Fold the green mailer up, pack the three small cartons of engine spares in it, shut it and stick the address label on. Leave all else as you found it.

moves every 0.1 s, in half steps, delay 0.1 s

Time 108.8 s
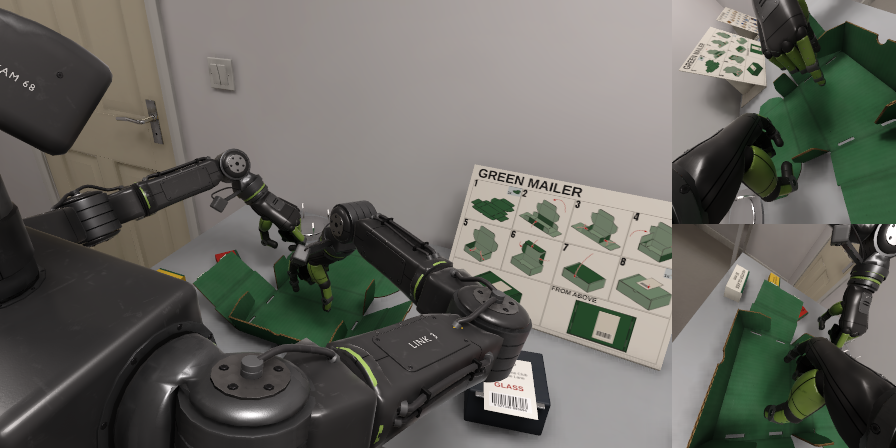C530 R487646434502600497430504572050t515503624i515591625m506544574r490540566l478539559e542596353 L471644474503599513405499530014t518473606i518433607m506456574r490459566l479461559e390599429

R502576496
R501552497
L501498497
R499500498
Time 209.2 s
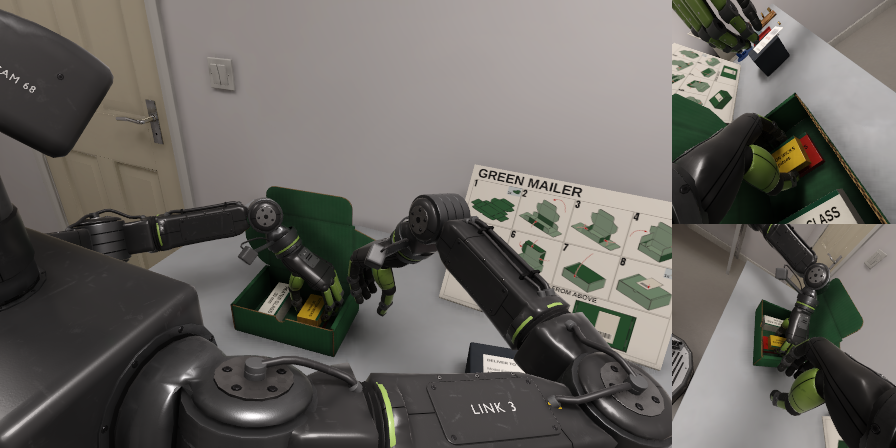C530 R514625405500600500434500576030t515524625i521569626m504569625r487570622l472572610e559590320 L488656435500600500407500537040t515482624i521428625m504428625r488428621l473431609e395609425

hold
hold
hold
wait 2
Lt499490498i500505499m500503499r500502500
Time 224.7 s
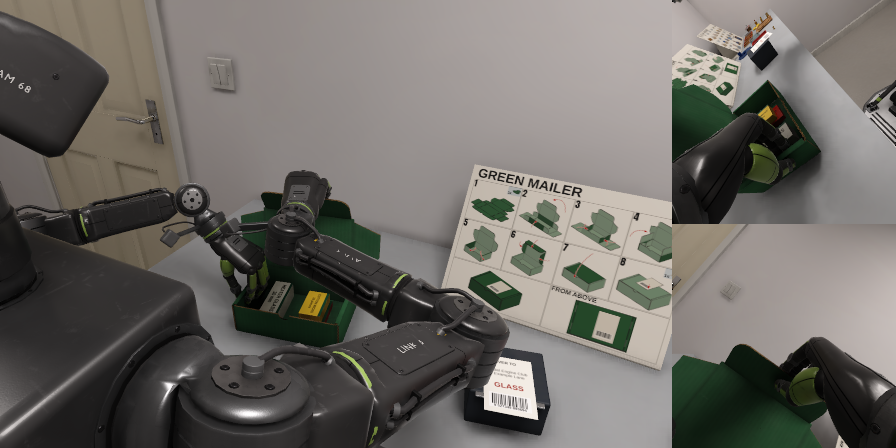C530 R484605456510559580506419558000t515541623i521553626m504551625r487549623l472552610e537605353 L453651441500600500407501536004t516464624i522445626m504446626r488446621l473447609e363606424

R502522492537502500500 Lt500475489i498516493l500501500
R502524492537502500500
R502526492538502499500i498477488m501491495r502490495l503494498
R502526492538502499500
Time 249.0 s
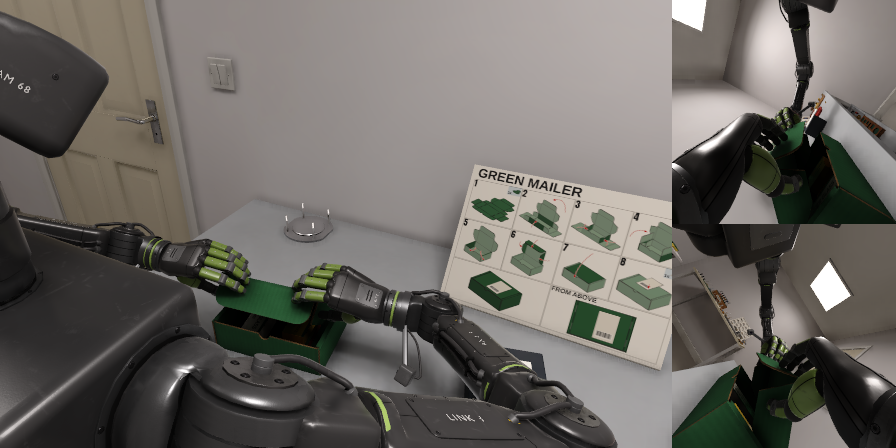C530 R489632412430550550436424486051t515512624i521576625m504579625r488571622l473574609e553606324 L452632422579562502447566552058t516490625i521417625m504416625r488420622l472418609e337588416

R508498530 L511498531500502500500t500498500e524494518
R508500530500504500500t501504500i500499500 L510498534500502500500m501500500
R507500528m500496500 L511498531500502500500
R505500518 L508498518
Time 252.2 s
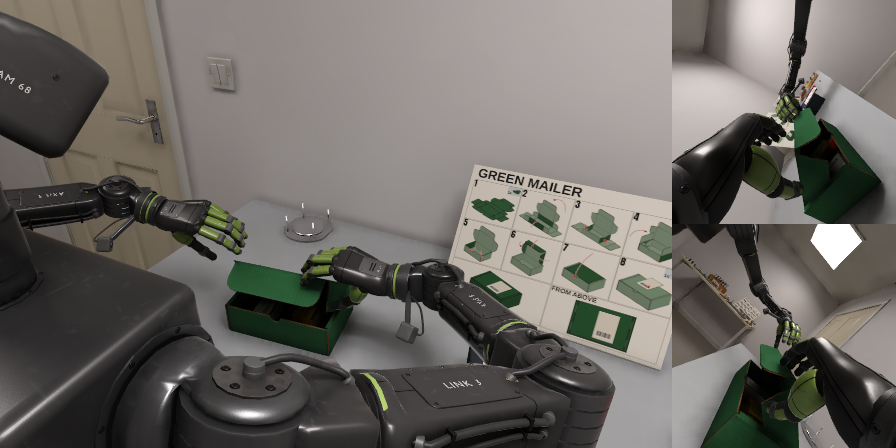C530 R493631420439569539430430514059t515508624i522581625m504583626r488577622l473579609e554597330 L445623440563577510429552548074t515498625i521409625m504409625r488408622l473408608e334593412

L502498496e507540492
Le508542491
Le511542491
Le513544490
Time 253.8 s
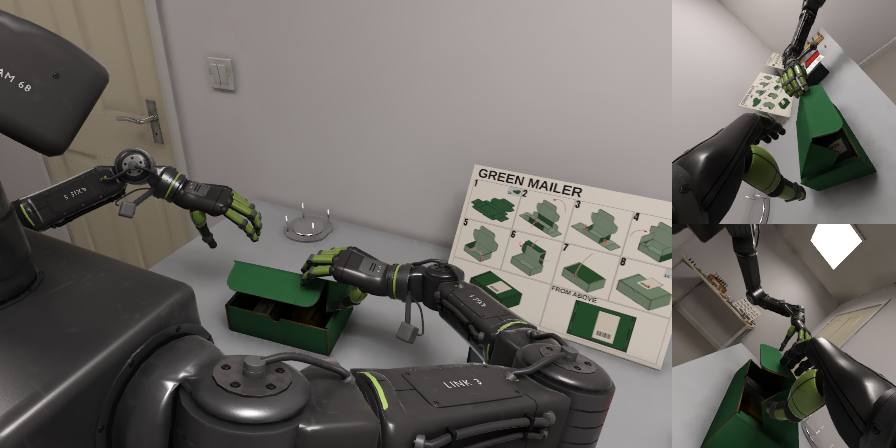C530 R493632420439569539430430514060t515508624i522581625m504584625r488577622l473579609e554597330 L448621449532594512407530520084t515503625i521404626m504404625r488403622l472403606e347602418

L539500528482462545500
L546508520482462545500
Rm500496499 L547512510486468540500e606498529
L547516501488474532500e627556504
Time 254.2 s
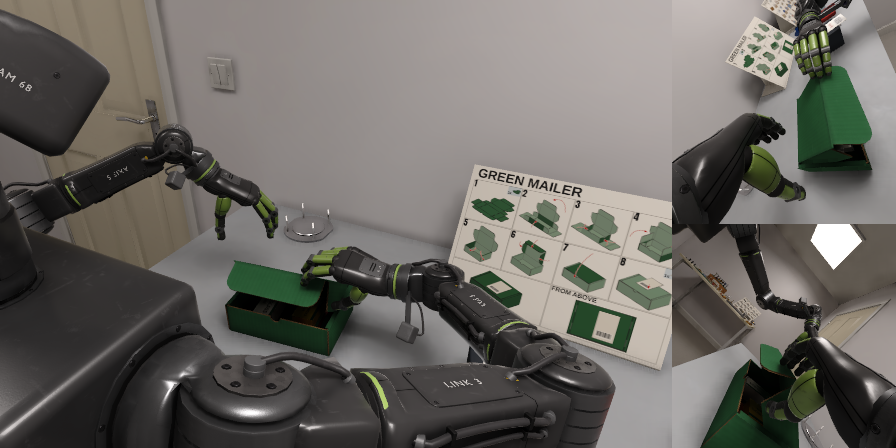C530 R493632420439569539430430514060t515508624i522581625m504584625r488577622l473579609e554597330 L456623456494600501401494489084t515503625i521404626m504404625r488403622l472403606e371596429

L543520494490476527500e642588479
L541526491488476528500e642572467
L542526492489478529500e633538466
Rm500496500 L542526492489478529500e619514467
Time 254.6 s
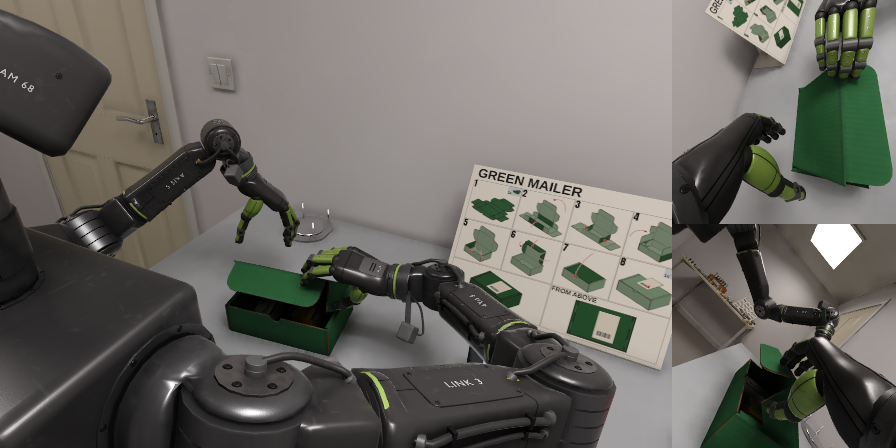C530 R493632420439569539430430514060t515508624i522581625m504584625r488577622l473579609e554597330 L464626455477597491407475474084t515503625i521404626m504404625r488403622l472403606e393609425

L542526492489478529500e608496467
L542526492488478528500e601484468
L541524495490478527500e595470469
L539526496490478527500e592456468
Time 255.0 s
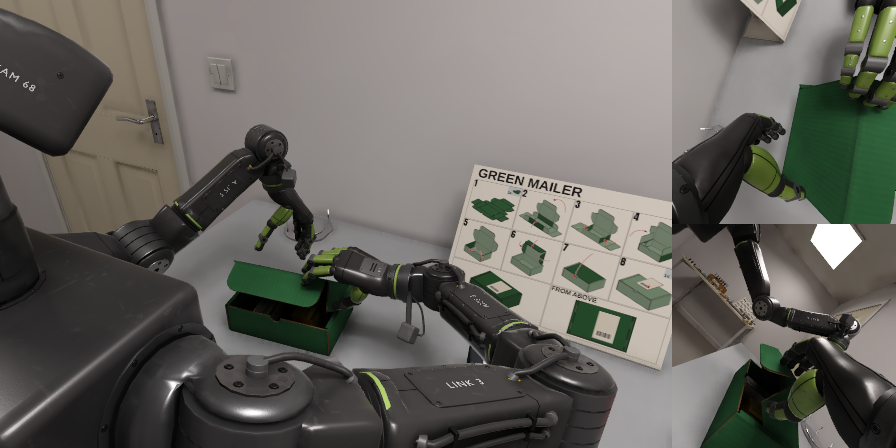C530 R493632420439569539430430514060t515508624i522581625m504584625r488577622l473579609e554597330 L474632453458587475423451461084t515503625i521404626m504404625r488403622l472403606e422607416

L529518495493486520500e567458476
L510510494
L499502498501500502500
R496498500
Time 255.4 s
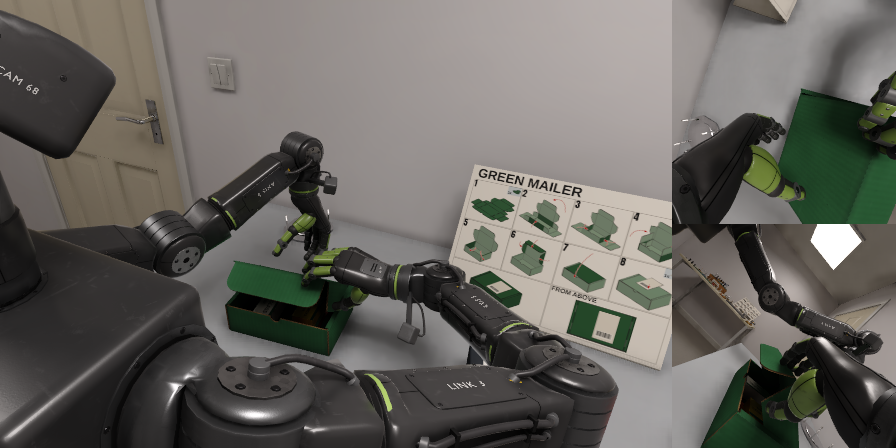C530 R493632420439569539430430514060t515508624i522581625m504584625r488577622l473579609e554597330 L479635452450580467433440456084t515503625i521404626m504404625r488403622l472403606e431602413

Rm500495500
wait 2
Rm499496499
L495500498
Rm499497499
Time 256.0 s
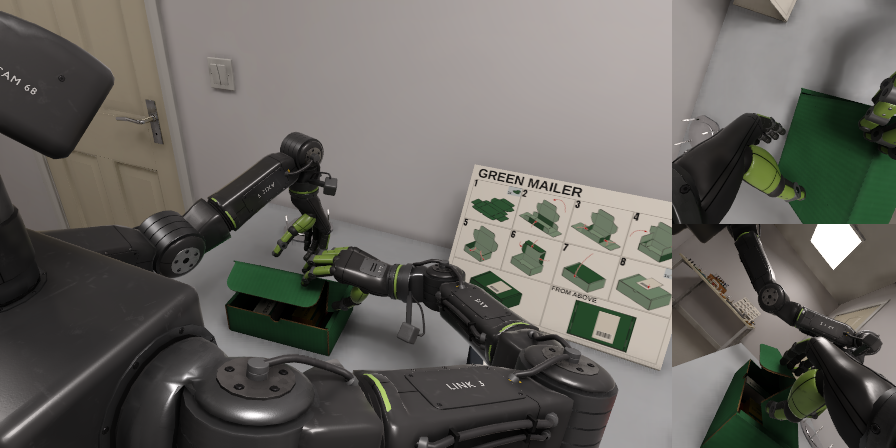C530 R493631420439569539430430514059t515508624i522581625m504583626r488577622l473579609e554597330 L479635452450580467433440456084t515503625i521404626m504404625r488403622l472403606e431602413

hold
Rm500497500
hold
L497500499t500497500i500504500m500504500r500504500l500501501
L498510501498498501500
L498518501t500497500m500504500l500502501
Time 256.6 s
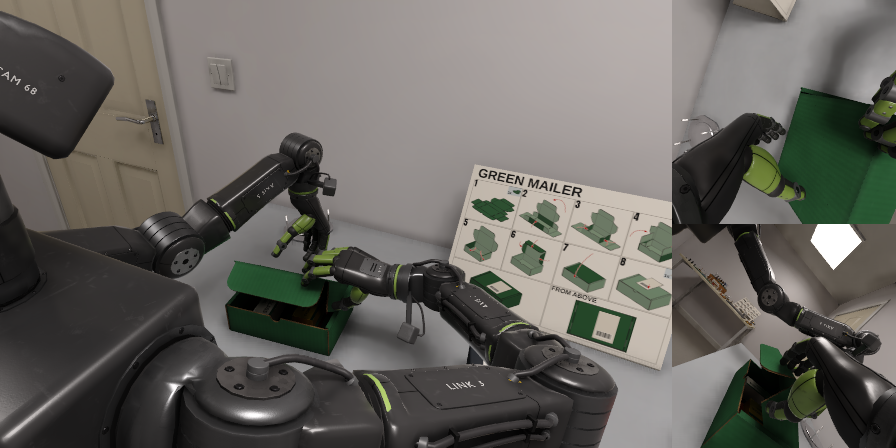C530 R493632420439569539430430514059t515508624i522581625m504583625r488577622l473579609e554597330 L479636453450580467433440456081t515502625i521406626m504406625r488405622l472403606e431602413

Rm501497500 L500522500498498504500t500501500i499500500m500501500l500503501
L501524502498498504500t500493500i500504500m500502500
Rm501498500 L501522502498498504500t500499500i500500499m500501500
L498520501498498501500t500493500i500504500m500502500r500502500l500501501
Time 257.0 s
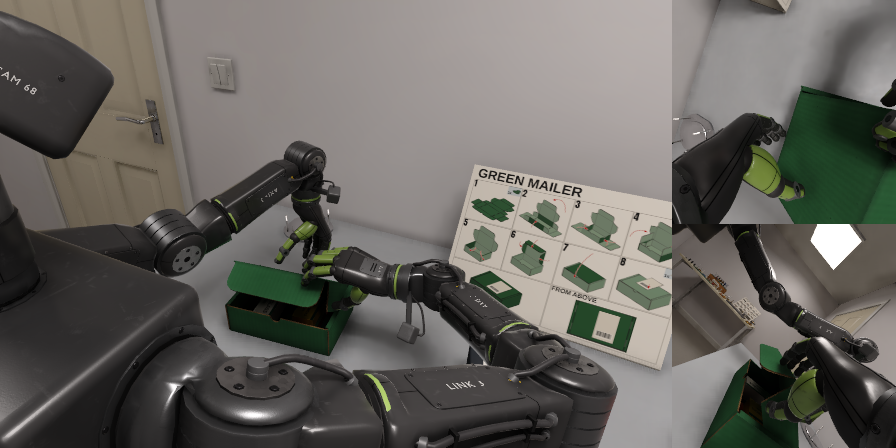C530 R493632420439569539430430514059t515508624i522581625m505583625r488577622l473579609e554597330 L479641453448578464436437457074t515498625i521409625m504408625r488407622l473407608e432600413

Rm500498500 L496512498t501485500i500508501m500506500r500507500l500502501
L493506495501500497500t501479499i500512500m500507499r500502500l500501501
Rm499498500 Lt501502499i500499500m500499500
L495500496t501511499i500495499
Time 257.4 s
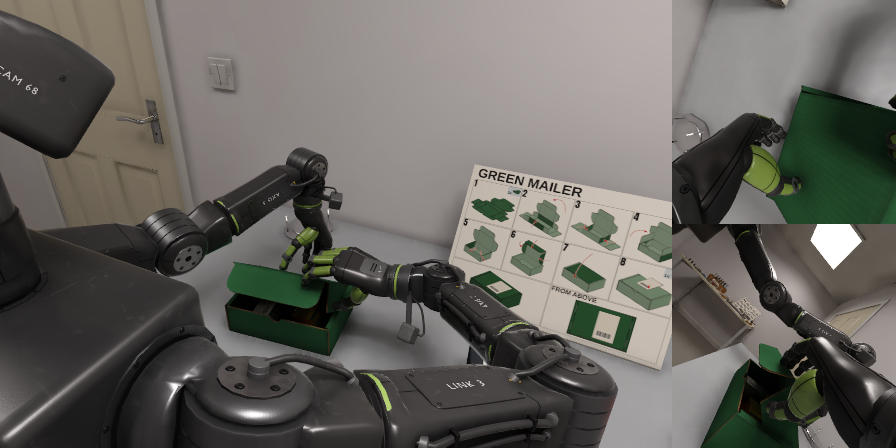C530 R493632420439569539430430514059t515508624i522581625m505583625r488577622l473579609e554597330 L479643453448578464436437457053t515484625i521416626m504414625r488411622l473409608e431602413

Lt500517500i501491500
L499498498502500499500t500507500i500497500
Rm500499500 Lt500501500
Lt500498500
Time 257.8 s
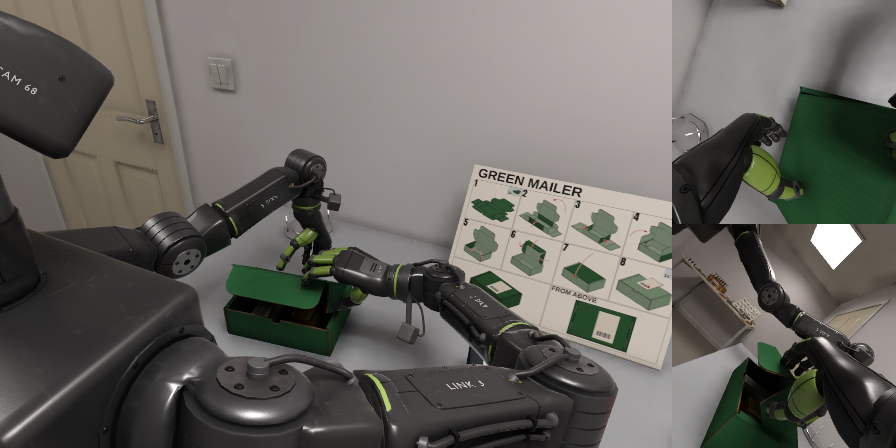C530 R493632420439569539430430514059t515508624i522581625m504583625r488577622l473579609e554597330 L479644453449578464435437456075t515499624i521408625m504410625r488410622l472408608e431602413

Li500501500
hold
R508490493
R524476486
R542468474500502500500
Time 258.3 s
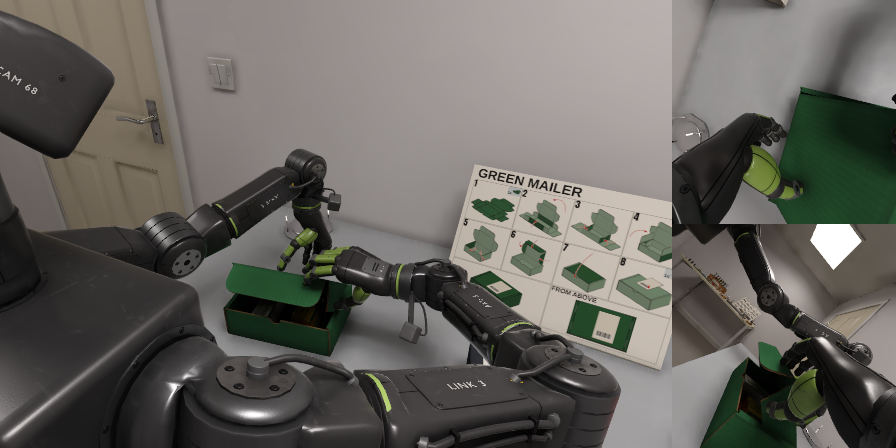C530 R496630419439569539430430514059t515508624i522581625m504583625r488577622l473579609e555596328 L479644453449578464435438456073t515497624i521410625m504409625r488410622l472408608e431602413

R555472464500504500500i500503500m500501500r500508500l500507500
R547482466499514503500t500501500r500507500 Lt500499500
R521490476500526504500l500506500
R502494483500534504500 L495498498
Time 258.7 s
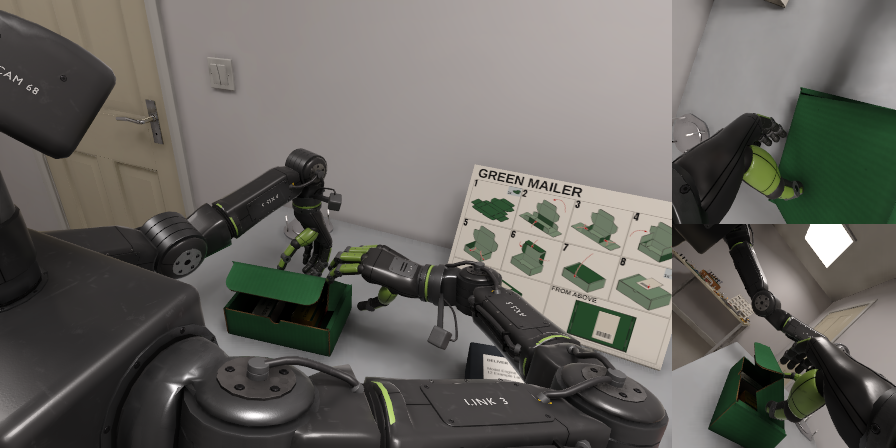C530 R506626412443568545433429522060t515509624i522584625m504583625r488584622l473586609e559593316 L480644453449578464435437456072t514497624i521410625m504409625r488410622l472408608e431602413

R493494488498536505500t500501500i499500500 Lt501499500
R490496490498534505500 Lt501499500
R488496491500534504500t500502500i500498500m500499500r500499500l500499500
R485496490501536506500t500512500i500488500m500488500r500488500l500488500
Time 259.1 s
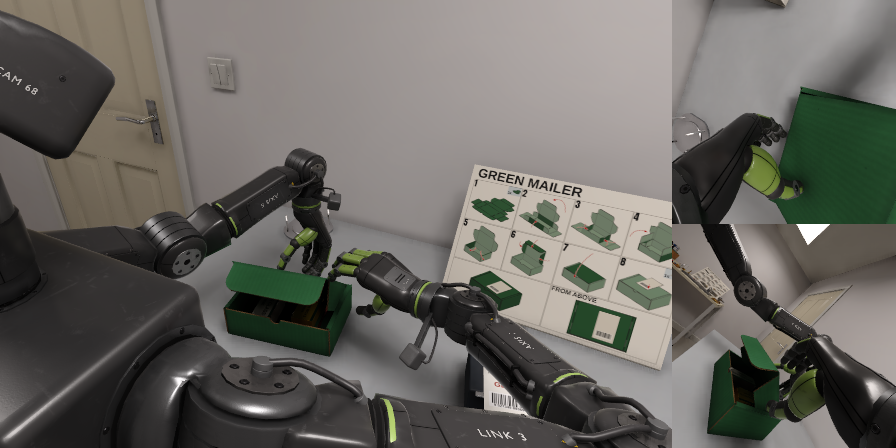C530 R505625411452567557442427537060t515509624i521584625m504583625r488584622l472586609e560594307 L479643453449578464436437456072t515496624i521410625m504409625r488410622l472408608e431602413

R482496492501540506500t500512500i500488500
R481498490500540504500t500511500i500488500m500488500r500488500l500489500
R477498492500538504500t500504500i500498500m500499500
R474500491500538504500t501516496i500492498m500496498l500497500 Lt501500500
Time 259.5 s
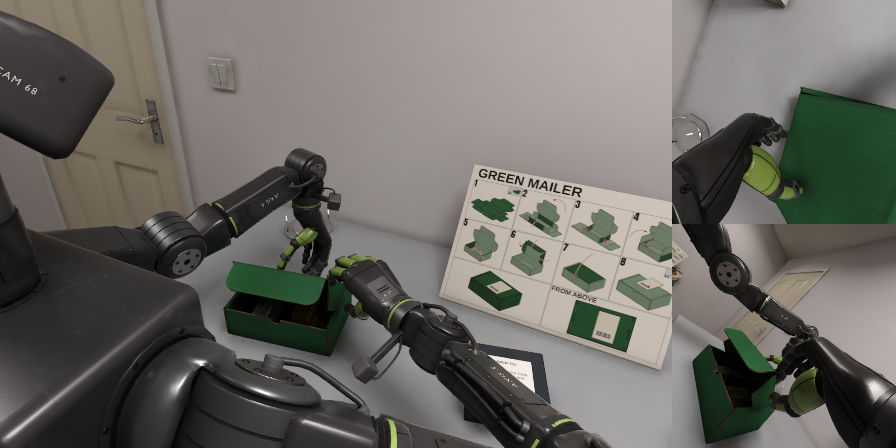C530 R502625409470565570461425553034t515522624i521571625m504571625r488570622l473573609e556603295 L479643453449578464436437456072t515496624i521410625m504409625r488410622l472408608e431602413

R474500491500536504500t500501500i500499500m500499500
R473500492500538504500t501514497i500491499m500494499
R456502491499548507500t499495501i500503501m500502501
R439504489500558509500t500496501i500502501m500500501e364648508
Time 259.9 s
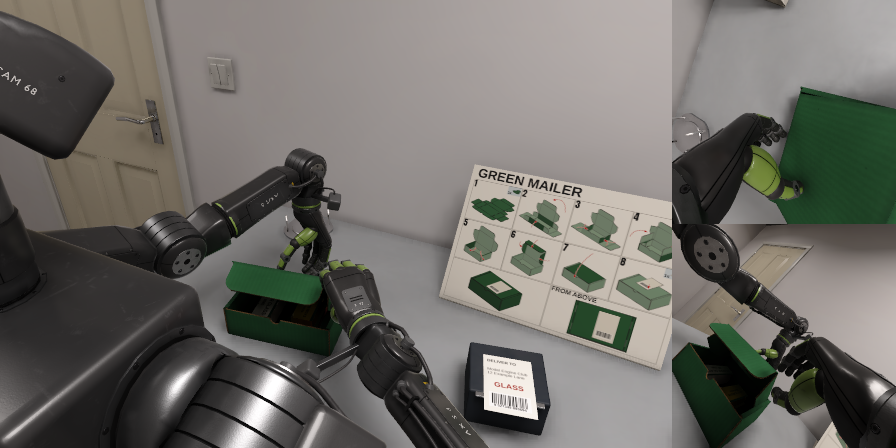C530 R495626408489564576482424562020t516532623i521565625m504568625r488570622l473572609e542626291 L479643453449578464436437456072t515497624i521410625m504409625r488410622l472408608e431602413

R423506491499564507500i500504501m500502501e333642530
R411506493499564507500e321614553
R392506504499552507500e320582563
R385506517500532504500e348548565
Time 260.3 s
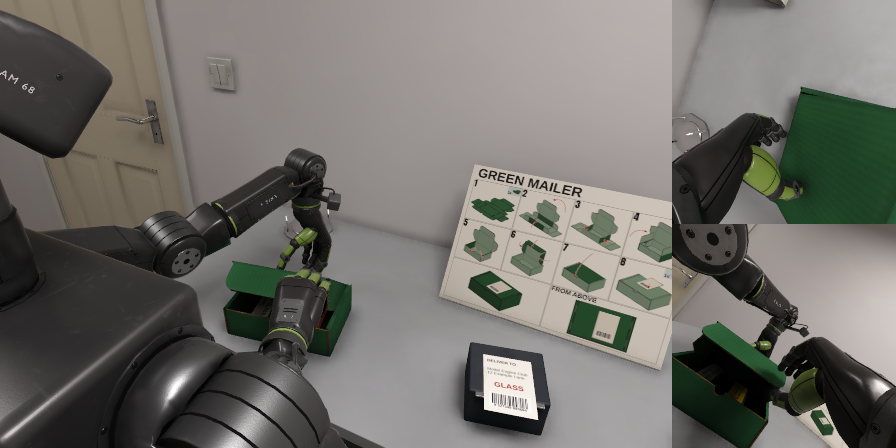C530 R478628407519565574515424563030t515525624i521569626m504570626r488570622l473572609e505651300 L479643453449578464435437456072t515497624i521410625m504409625r488410622l472408608e432602413

R418500514501514502500e412520543 Lt501499501
R466498505502504499500
hold
R499498498
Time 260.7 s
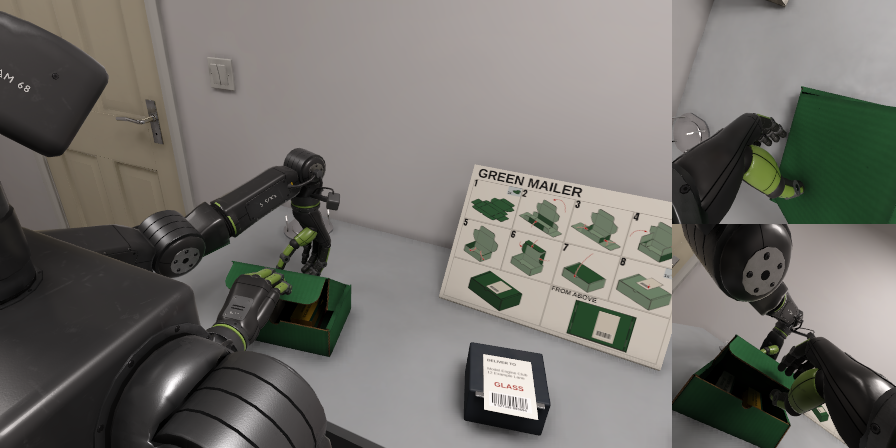C530 R468628409524565572520424561030t515525624i521569626m504570626r488570622l473572609e493654306 L479643453449578464435437456072t515497625i521410625m504409625r488410622l472408608e432601413

R497498499 Lt500498500i500501500m500501500
R497510511500498500500 Lt501496500i500503500m500502500
R498522522 Lt501487500i500508500m500504500
R501518518 Lt501476499i500513500m500507500
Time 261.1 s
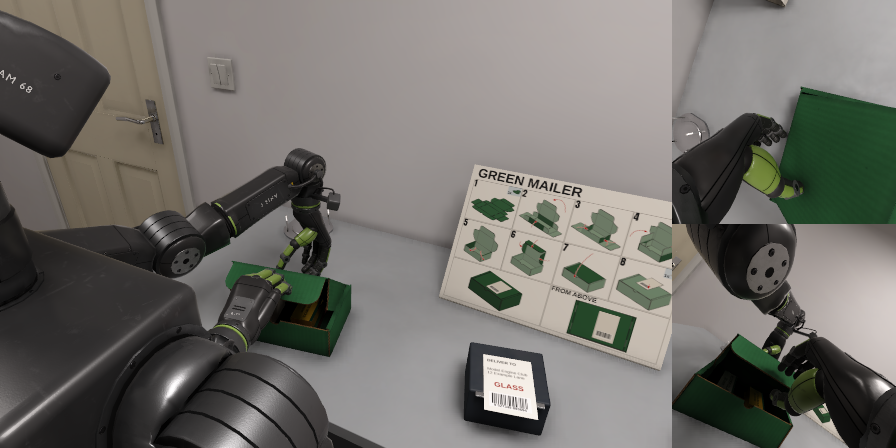C530 R468630411523565573519424562030t515525624i521569626m504570626r488570622l473572609e494654306 L479643453449578464435437456070t515497625i521412625m504411625r488410622l472408608e432602413

Lt501501500i500498500m500499500
hold
Lt502515499i500491500
Li500497500m500499500r500501500l500501500
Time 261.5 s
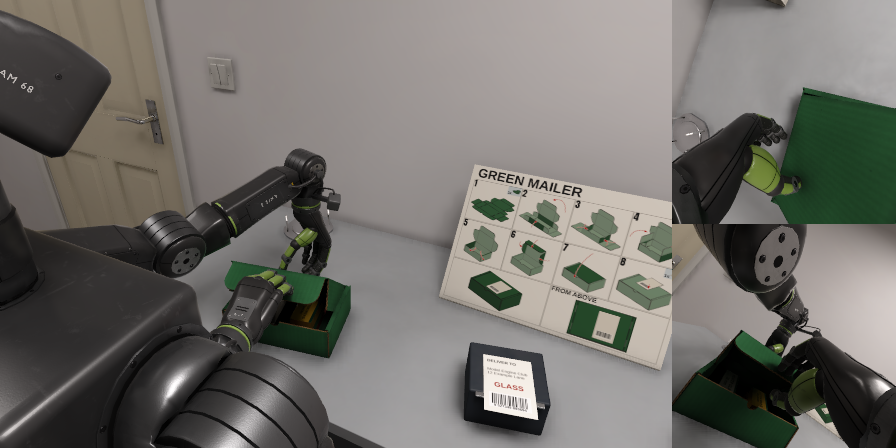C530 R468632412523565573519424562030t515525624i521569626m504570626r488570622l473572609e494654307 L479644453449578464435437456068t515495625i521412626m504411625r488410622l472408608e432602413

L496498498501504497500t501511499i500494500m500494500r500495500l500496498
L493498495501510497500t500505500
L492496493503512498500t499502500l500497499
R500500500m500499499 L492496493503514498500l500500501e484516504
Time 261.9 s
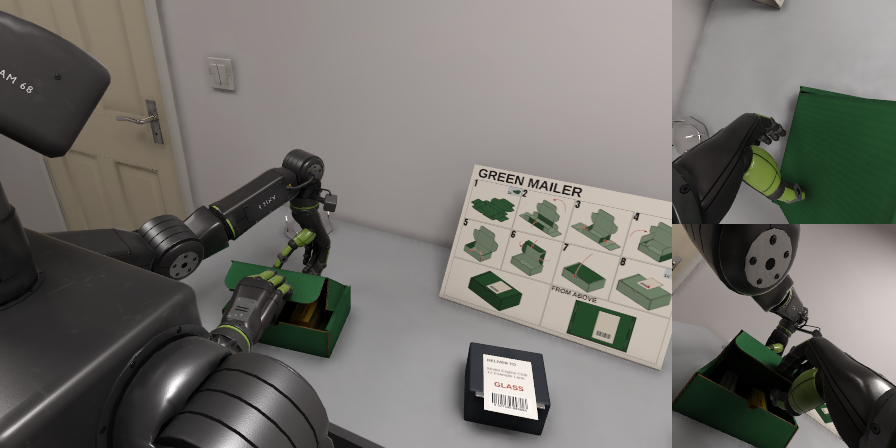C530 R468632412523565573519424562030t515525624i521569626m504570626r488570622l473572609e494654307 L478644452448579468432439459082t515503624i521406626m504405625r488405622l472404606e430605412

R500502500 L490498494502514496500i500499500e482514508
L490500494502514496500l500499500e481514506
R500508500 L493500495501510497500t500499501
R502522503 Lt501499501
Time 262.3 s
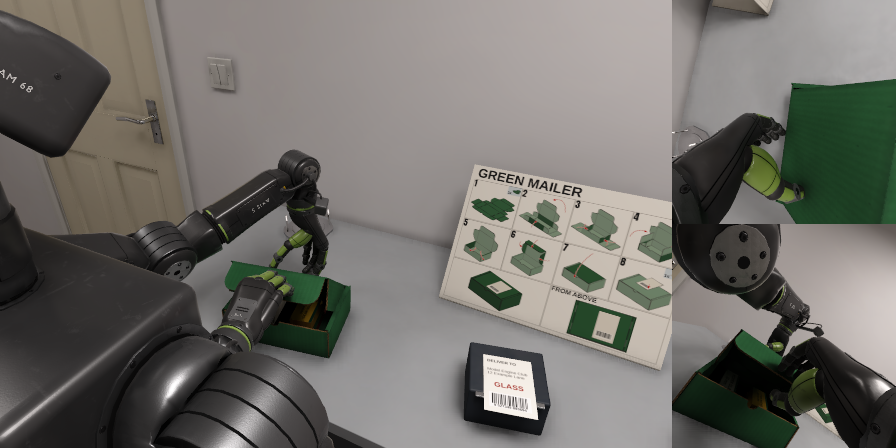C530 R469633413523565573519424562030t515524624i521569626m504569625r488570622l473572609e494654306 L477644452447581475427441466082t514502624i521405626m504405625r488405622l472405607e426607414

R503530510
R503530514m499500501 Lt501499500
R505528518m500500501 Lm500501500
R506524522e513498511 Lt500494500i500503500m500502500
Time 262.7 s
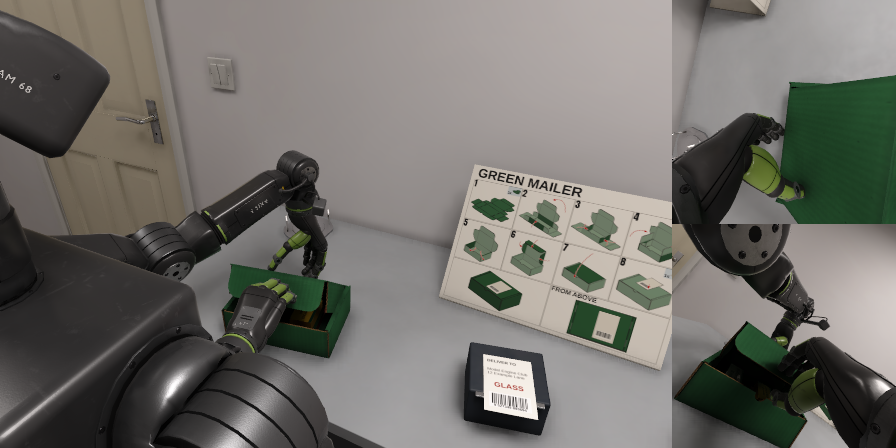C530 R470639416523565573519424562030t515524624i521570626m504569625r488570622l473572609e495654306 L476644452447581474427441466081t515501625i521405626m504405625r488405622l472404606e426607414

R504516516e511498512 Lt500501500i500501500m499500500
R501508506500498500500e505500504 Li501500500m500499500
Re501500502 Li500499500
hold
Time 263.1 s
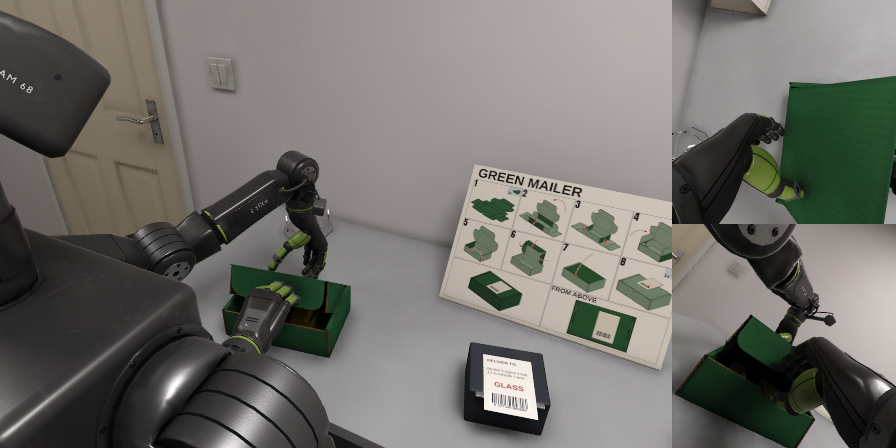C530 R470642418523564573519424562030t515524624i521569625m504569626r488570622l473572609e497653307 L476644452447581474427441466081t515501625i521405625m504405625r488405622l472404606e426607414

hold
R498498501
R498500501 L496498498502500499500t500502500i501497500m500498500r500497500l500498499
R500504500i500501500 L494496497503500494500
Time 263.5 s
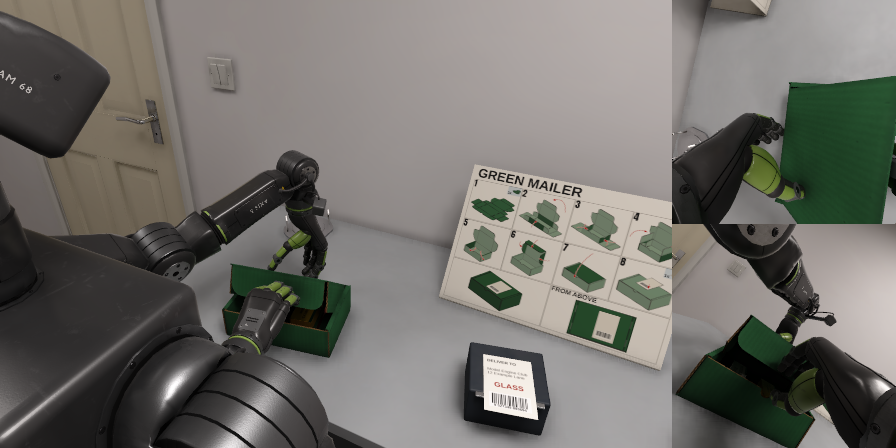C530 R470641418523564573519424562030t515524624i521568625m504569626r488570622l473572609e497653307 L476644452447581475427441466082t515502625i521405625m504405625r488405622l472404606e426607414

R499506498 L490496494504498491500i501497500m500498500e471522505
R499506498 L487496494506498490500t501501500i500499500e465524508
R497508499i500502500 L489498493506500490500t502503500i500499500m500497500r500498500l500498499e470524503
R499512498 L492502493505500488500t502504500
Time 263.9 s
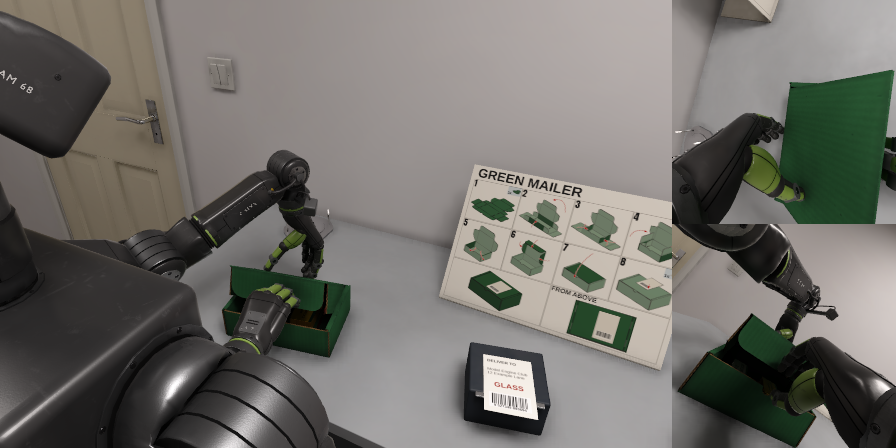C530 R470643418523565573519424562029t515524624i521568625m504569625r488570622l473572609e497653306 L475643451453586478423448463088t514504624i521401625m504402625r488402622l472401605e420613415

R498514497m500501500 L493502495505500488500m500498500
R498516497i501503501 L493504495503500489500t503502499
R498516497 L493504495506500490500
R499516498m499501500 L493504495506500490500t501498501i500503501m500501500r500506500l500505502
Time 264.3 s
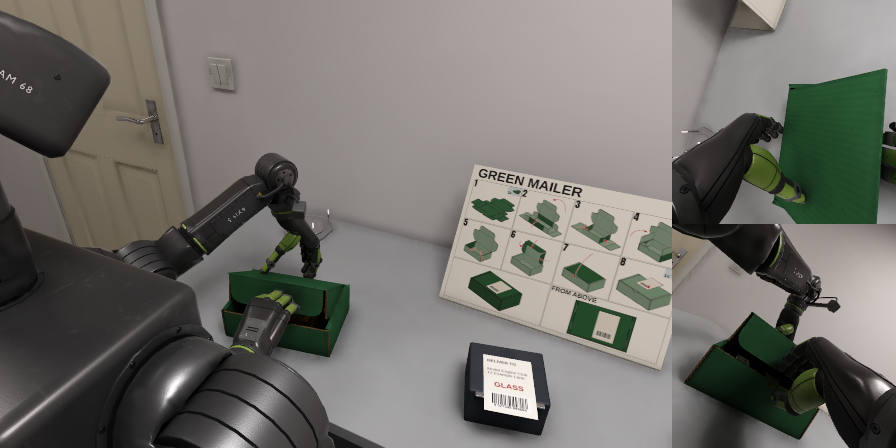C530 R470647417523564573519424562030t515524624i521569625m504569625r488570622l473572609e497653304 L474644451460590481419456461092t515507624i521400625m504401625r488400622l472400605e415618414

R498512497i500503501 L493504495505500488500i500502501r500505500
R498504497 L493504495503500489500t500498501i500501500m500500501r500502500l500502501
R497498495m500502500 L493506495504500491500t500499500i500499500m500499500r500495500l500498499
R497498495 L493506495504500491500m500498500r500494500
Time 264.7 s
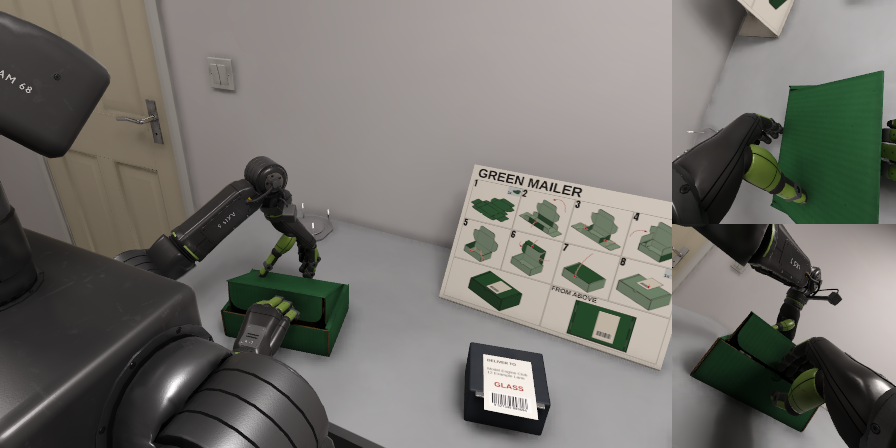C530 R470649416523565573519424562030t515524624i521569626m503569625r488570622l473572609e496653303 L474644450467593484416463460092t515507624i520400625m504401626r488403622l472403606e412621413

R497498495 L493506495504500491500i501499500l500497499
R497498495 L493508495504500491500l500499500
R498496497 L494508497504500491500l500499500
R499496498 Lt499499500l500499500
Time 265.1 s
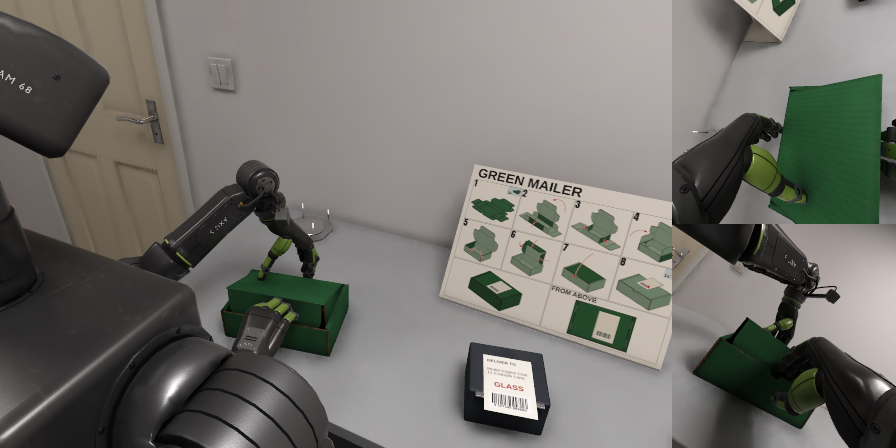C530 R469649415523565573519424562030t515524624i521569626m504570625r488570622l473572609e496653302 L473645450471595486415468459093t516507624i520399625m504399625r488399622l472401605e410624412

Ri499503500 Li502501500
hold
hold
R498496497m501501501 L492504498501500497500t498499501e500512491
R498496492 L490506499501498497500i501502501
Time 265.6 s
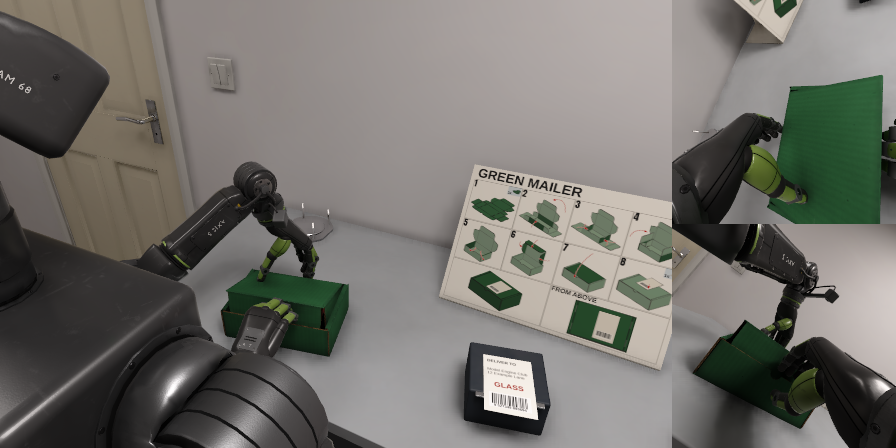C530 R469649415522565573519424562030t515524624i520569625m504570625r488570622l473572609e496653302 L473645450473595487414470458093t516507624i521399625m504399625r488399622l472401605e409625411

R496498489 L489508497502498496500t498499501i501502501
R498496488i501501500m500499500 L487508498502498496500t498498500l500498499
R505484484i501499500 L490508499503498494500
R513474483i501498500 L493506499504500491500i499500500
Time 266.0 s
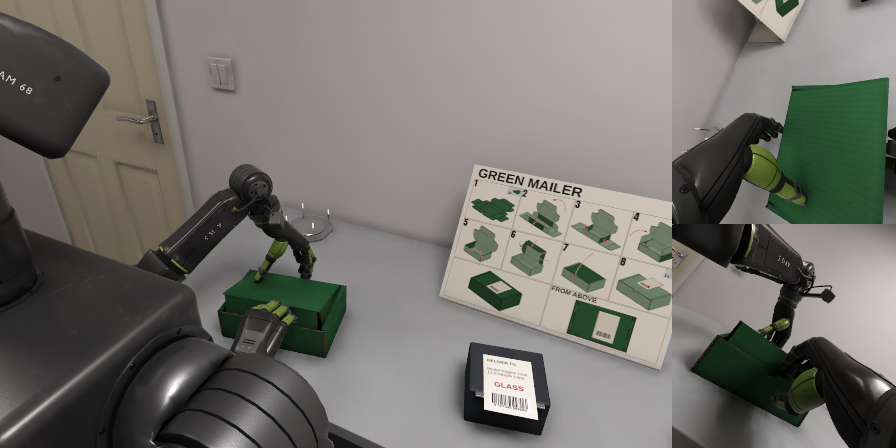C530 R469648413522564573519424562032t515524624i521571625m505570626r488570622l473572609e497653300 L471646450475596487415472456094t514509624i522400626m504399625r488399622l472400605e407628409

R518470483i500498500 L495506498506500490500i499499500
R520468482e524494493 L495508498506500490500t500498501
R519468480 L495508498506500490500t500494502i500502500m500501500
R516470484 L495508498506500490500t500489503i500506501m500503500
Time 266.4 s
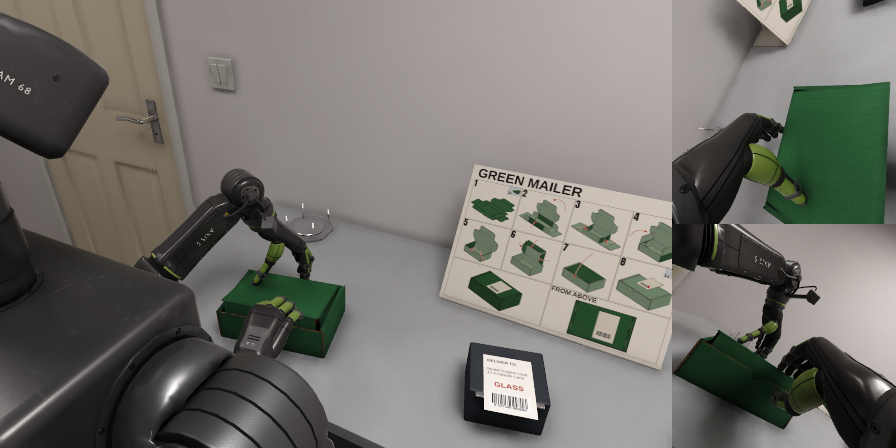C530 R473642409523564573519424562031t515524624i521569625m504570626r488570622l473572609e501652298 L471647450481598490413479455095t515509624i521399626m504399625r488399622l472399604e404631407

R507482489 L495506498506500490500t500483503i500508501m500504500
R502492495 L496506500506500490500t499499500i500498499m500499500
L497508499506500490500i500496499
L497508499504500491500
